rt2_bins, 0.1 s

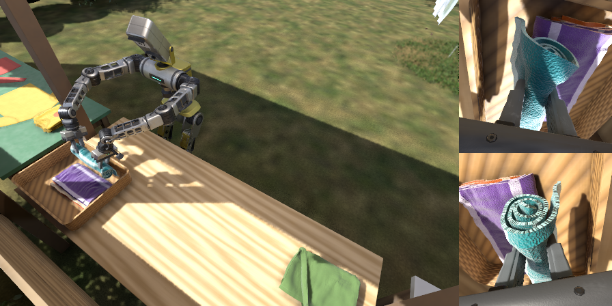R 655 -97 947, 29 28 -92, -95 -1 -30, 25. L 654 92 947, 29 -24 -93, 95 0 30, 25. Base. Camera 958 1006 1936, -58 -32 -75, -53 84 6

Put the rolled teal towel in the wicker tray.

0 129 128 121 127 130 128 198 130 128 120 128 130 128 197 128 128 128
